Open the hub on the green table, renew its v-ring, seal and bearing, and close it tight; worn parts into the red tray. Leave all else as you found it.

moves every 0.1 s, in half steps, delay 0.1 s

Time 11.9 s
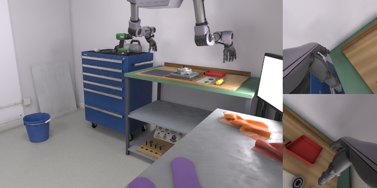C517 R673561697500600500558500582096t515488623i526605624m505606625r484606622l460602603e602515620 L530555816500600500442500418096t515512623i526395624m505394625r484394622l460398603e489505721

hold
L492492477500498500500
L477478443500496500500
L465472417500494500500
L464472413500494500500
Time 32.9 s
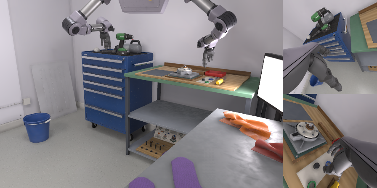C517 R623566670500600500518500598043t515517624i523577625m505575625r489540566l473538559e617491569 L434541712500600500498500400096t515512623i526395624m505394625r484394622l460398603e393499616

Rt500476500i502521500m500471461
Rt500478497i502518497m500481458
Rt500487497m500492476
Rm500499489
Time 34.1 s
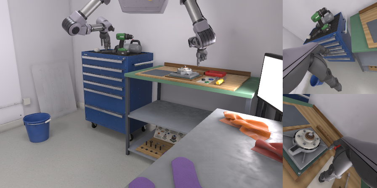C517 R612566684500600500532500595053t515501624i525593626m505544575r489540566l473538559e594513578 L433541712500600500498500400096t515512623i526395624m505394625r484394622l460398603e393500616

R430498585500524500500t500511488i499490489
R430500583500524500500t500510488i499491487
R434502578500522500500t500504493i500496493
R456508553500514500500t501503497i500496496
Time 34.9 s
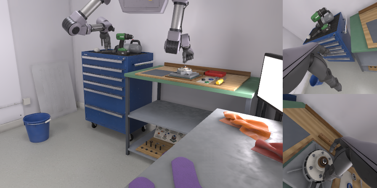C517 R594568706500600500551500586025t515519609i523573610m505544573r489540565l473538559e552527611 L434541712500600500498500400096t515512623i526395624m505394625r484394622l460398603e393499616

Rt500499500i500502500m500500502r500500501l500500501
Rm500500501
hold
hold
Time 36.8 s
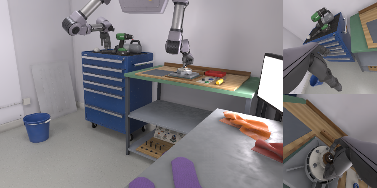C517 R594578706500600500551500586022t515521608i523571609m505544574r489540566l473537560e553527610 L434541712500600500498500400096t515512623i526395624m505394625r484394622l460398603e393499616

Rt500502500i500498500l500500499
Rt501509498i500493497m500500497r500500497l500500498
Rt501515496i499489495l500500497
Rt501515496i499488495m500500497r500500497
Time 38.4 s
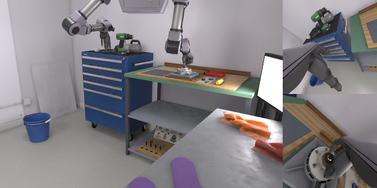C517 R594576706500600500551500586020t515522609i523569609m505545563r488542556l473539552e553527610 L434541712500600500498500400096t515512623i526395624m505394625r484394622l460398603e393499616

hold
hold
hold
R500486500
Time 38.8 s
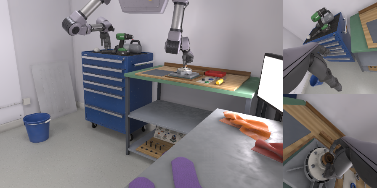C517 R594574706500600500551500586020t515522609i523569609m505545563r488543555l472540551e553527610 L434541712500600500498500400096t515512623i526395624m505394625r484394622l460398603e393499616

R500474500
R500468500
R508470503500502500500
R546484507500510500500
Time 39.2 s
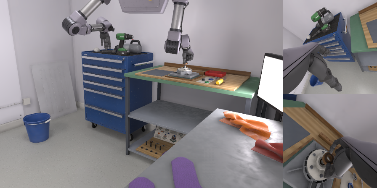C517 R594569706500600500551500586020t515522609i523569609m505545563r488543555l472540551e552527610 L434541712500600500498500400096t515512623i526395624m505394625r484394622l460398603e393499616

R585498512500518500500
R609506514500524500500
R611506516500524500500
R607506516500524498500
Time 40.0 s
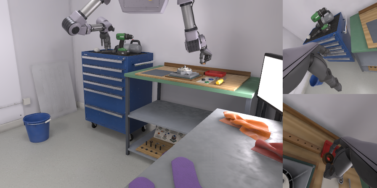C517 R635570712499600500575501566020t515522609i523569609m505545563r488543555l472540551e586525618 L434541712500600500498500400096t515512623i526395624m505394625r484394622l460398603e393499616

R607506516500524498500
R607508516500524498500
R603512515500524498500
R583538514500518498500
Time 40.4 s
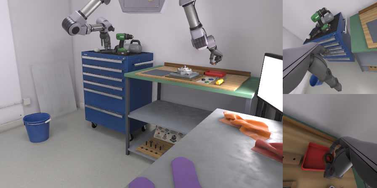C517 R658572715499600500586501552020t515522609i523569609m505545563r488543555l472540551e599519628 L434541712500600500498500400096t515512623i526395624m505394625r484394622l460398603e393499616

R559568510500512498500
R528594504500508498500
R508602503
R494576502
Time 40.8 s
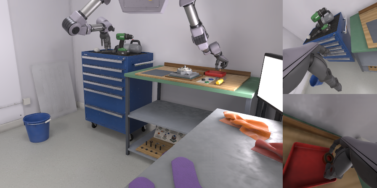C517 R670587717499600500590501544020t515522609i523569609m505545563r488543555l472540551e601514642 L434541712500600500498500400096t515512623i526395624m505394625r484394622l460398603e393499616

R492538501
hold
R498504500500498500500
hold
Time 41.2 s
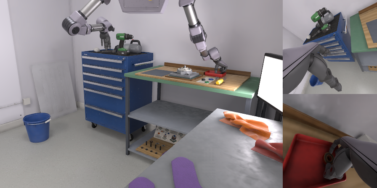C517 R669594717500600500590500544020t515522609i523569609m505545563r488543555l472540551e600512649 L434541712500600500498500400096t515512623i526395624m505394625r484394622l460398603e393499616

hold
Rt501512496i499489495
Rt501504499i500496499
Rt500499500i500501500
hold
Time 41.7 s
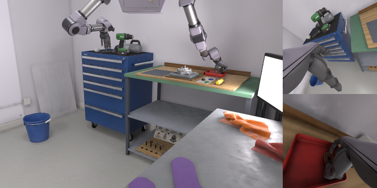C517 R669594717500600500590500544020t515522609i523569610m505545563r488543555l472540551e600512649 L434541712500600500498500400096t515512623i526395624m505394625r484394622l460398603e393499616

Rt500499500i500501500
Rt500498500i500501500
Rt500497500i500503500
Rt500496500i500505500m500499503r500499503l500499502
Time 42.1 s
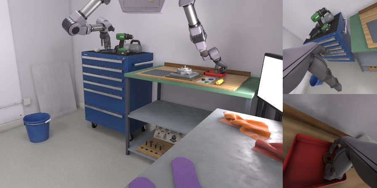C517 R669594717500600500590500545022t515520609i523571610m505545563r488543555l472540551e600512649 L434541712500600500498500400096t515512623i526395624m505394625r484394622l460398603e393499616

Rm500499507r500497506l500499504
Rm500498507r500498508l501498505
Rt501500500m500500506l500499505
Rm500500505r500500504l500499504
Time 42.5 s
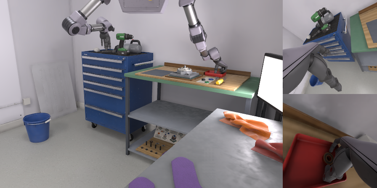C517 R669594717500600500590500545028t515517609i523575610m505543569r489540561l473538555e600512649 L434541712500600500498500400096t515512623i526395624m505394625r484394622l460398603e393499616

hold
Rr500500502
Rl500500501
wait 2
R500480500
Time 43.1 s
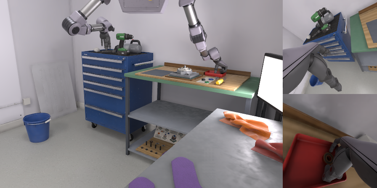C517 R669594717500600500590500545027t516517609i524575610m505543574r489540566l473537559e600512649 L434541712500600500498500400096t515512623i526395624m505394625r484394622l460398603e393499616

R500460500
R502450498
R500450500
R500448502
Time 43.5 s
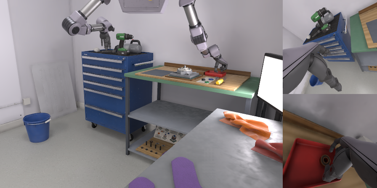C517 R669588717500600500590500545027t516517609i524576610m505543574r489540566l473537560e600514644 L434541712500600500498500400096t515512623i526395624m505394625r484394622l460398603e393499616

R498454500
R500472500
hold
R500500500
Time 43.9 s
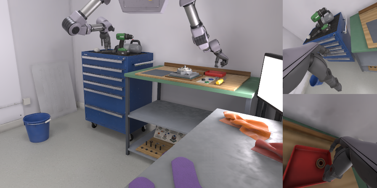C517 R669578717500600500590500545027t516517609i524576610m505543574r489540566l473537560e602515639 L434541712500600500498500400096t515512623i526395624m505394625r484394622l460398603e393499616

hold
hold
Rt500498503i500504505m500500504
Rt500492511i501513513m500505522
Rt499481515i502523514m500527543
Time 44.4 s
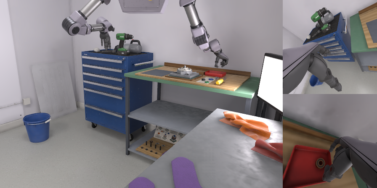C517 R669578717500600500590500545030t516515611i524579614m505543577r489540566l473537560e602515639 L434541712500600500498500400096t515512623i526395624m505394625r484394622l460398603e393499616

Rt500475510i502521508m500552544
Ri501514501m500554525
Rm500533505
Rt500497499m500516499
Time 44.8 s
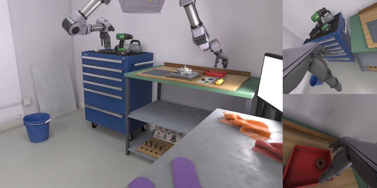C517 R669578717500600500590500545095t515490624i526604625m505597626r489540566l473537560e602515639 L434541712500600500498500400096t515512623i526395624m505394625r484394622l460398603e393499616

hold
hold
R498500494500494500500t500502501i500498501m500498501
R491500461496464500500t500508501i499493501m500494500
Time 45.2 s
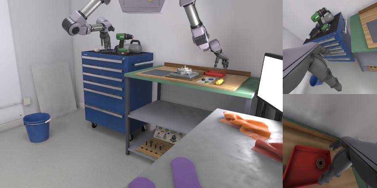C517 R669578717500600500589500545096t515488623i526605624m505606625r489540566l473537560e602515639 L434541712500600500498500400096t515512623i526395624m505394625r484394622l460398603e393499616

R479500422490430501500t500511501i499490501m500491500
R473500400488410501500t500511501i499489500m500490500
R471498402490406501500t500509500i499490499m500490500
R470496406490408503500i499490500m500490500
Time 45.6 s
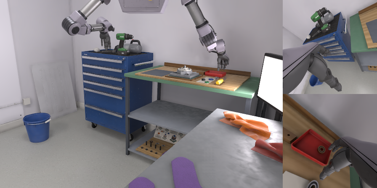C517 R664578701502600493556504583078t515501626i525592626m505595625r489540566l473537560e609515618 L434541712501600500498500400096t515512623i526395624m505394625r484394622l460398603e393499616

R470496406488408503500t500503498i499491500m500489500
R471498402488406503500t500505499m500489500
R471498402488406503500t500508500i500495500m500495500
R471498402488408505500i500495500m500495500
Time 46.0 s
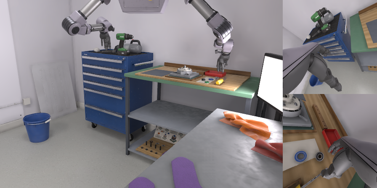C517 R658578680509599488492513599060t515507624i524582625m505582625r489540566l473537560e623501596 L434541712501600500498500400096t515512623i526395624m505394625r484394622l460398603e393499616

R469498402488408505500t500506500
R469498402488406505500t500505500
R472500410488414503500i500498500m500498500
R482508439492442503500t500513499i499493499m500493499r500500498l500501498
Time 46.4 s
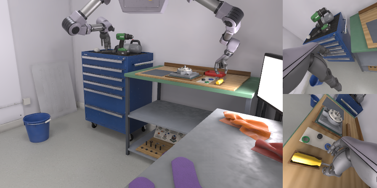C517 R652578660516598487433520571048t516514624i523578625m505578625r489540566l473537560e634484589 L434541712500600500498500400096t515512623i526395624m505394625r484394622l460398603e393499616

R492514471496476504500t499500500i500499500m500499500r500499500l500501500
R497512492498492502500t500498500i500503500m500502500l500500501
Rr500500501
Ri500502500
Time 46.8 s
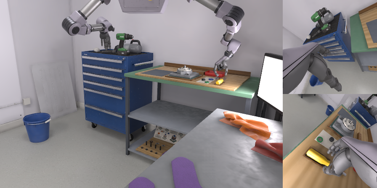C517 R650580654517598488421521557045t515517624i523577625m505577625r489540566l473538560e634483588 L434541712500600500498500400096t515512623i526395624m505394625r484394622l460398603e393499616

hold
hold
R496514494
R491530487
R487536485
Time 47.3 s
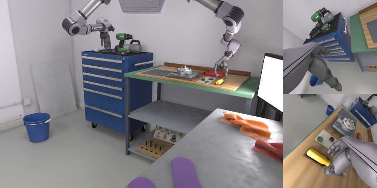C517 R651581654517598488421521557047t515516624i523578625m505578625r489540566l473538560e633484588 L434541712500600500498500400096t515512623i526395624m505394625r484394622l460398603e393499616

R489534487
R495534492
R496534498
R498520500
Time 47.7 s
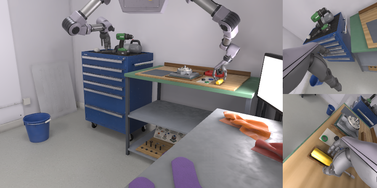C517 R648589651517598488421521557047t515516624i523578625m505578625r489540566l473538560e628491588 L434541712500600500498500400096t515512623i526395624m505394625r484394622l460398603e393499616

R500506502500500500500
R502500500
hold
Rt500502500i500499500m500499500
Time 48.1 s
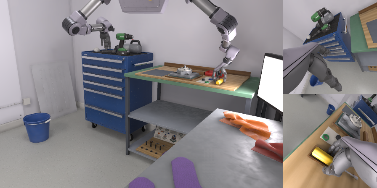C517 R648591651517598488421521557047t515516624i523578625m505578625r489540566l473538560e626494589 L434541712500600500498500400096t515512623i526395624m505394625r484394622l460398603e393499616

Rt500505500i500495500m500496500
hold
Rt500504500i500501500m500501500
Rt500503500i500502500
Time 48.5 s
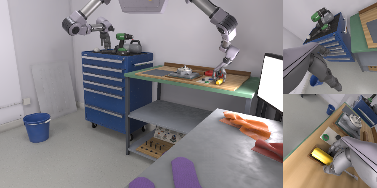C517 R648591651517598488421521557039t515520624i523574625m505575625r489540566l473538560e626494589 L433541712500600500498500400096t515512623i526395624m505394625r484394622l460398603e393499616

Rt500503500
Rt500503500
Rt500503500
Rt499503500
hold
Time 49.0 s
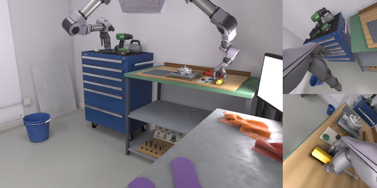C517 R648591651517598488421521557037t516525624i523577625m505578625r489540566l473538560e626494589 L434541712500600500498500400096t515512623i526395624m505394625r484394622l460398603e393499616

Rt500502500
Rt500503500
hold
Ri500498500m500498500l500500499
Rt501504499i500496500m500497500r500500499l500500498
Rt501505499i500496500m500496500r500500498
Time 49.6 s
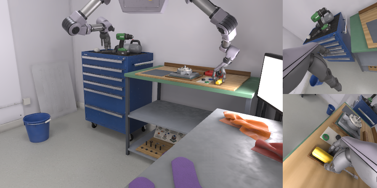C517 R648591651517598488421521557033t515528624i523576625m505577625r489540566l473538559e626494589 L434541712500600500498500400096t515512623i526395624m505394625r484394622l460398603e393499616

Rt501505499i500496500r500500498l500500498
Rt500505499i500496499m500496499r500500498
Rt500506498i500495499m500495499
Rt500507498i500495499m500495499r500500498l500501499
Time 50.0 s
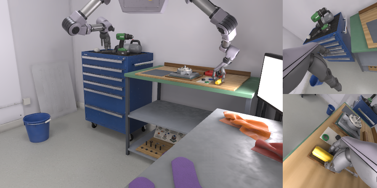C517 R648591652517598488420521557027t515532623i523573625m505575625r489540563l473538557e626494589 L434541712500600500498500400096t515512623i526395624m505394625r484394622l460398603e393499616

Rt501508498i500495499m500494499
Rt501508498i500494499r500501499
Rt501509497i499493499m500493498r500501499l500500499
R502498498t502510497
R502486498t502512497i499492499m500492498r500500499
R504470498t502512496m500491498l500500499
